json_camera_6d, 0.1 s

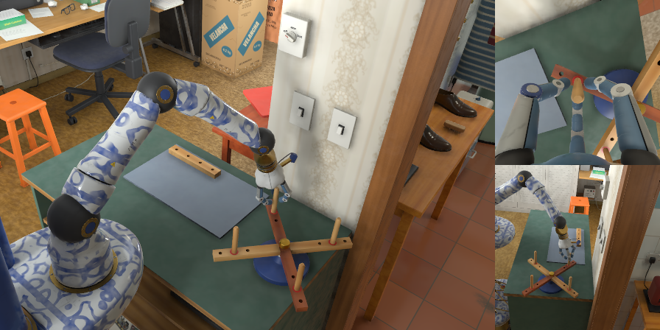R 85 99 1476, 19 65 73, 7 74 -67, 26, tips 0 -21 146, 18 10 146, -18 10 147. Base. Camera 1114, 8 -79 -61
{"arm": {"position": [0.085, 0.099, 1.476], "rotation": [0.979, -0.181, -0.089, 0.074, 0.736, -0.673], "gripper": 0.026, "thumb": [0.000, -0.021, 0.146], "index": [0.018, 0.010, 0.146], "middle": [-0.018, 0.010, 0.147]}, "base": [0.000, 0.000, 0.000]}

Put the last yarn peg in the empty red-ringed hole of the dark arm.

{"arm": {"position": [0.085, 0.097, 1.474], "rotation": [0.979, -0.181, -0.089, 0.074, 0.736, -0.673], "gripper": 0.028, "thumb": [0.000, -0.024, 0.146], "index": [0.021, 0.012, 0.146], "middle": [-0.021, 0.012, 0.146]}, "base": [0.000, 0.000, 0.000]}
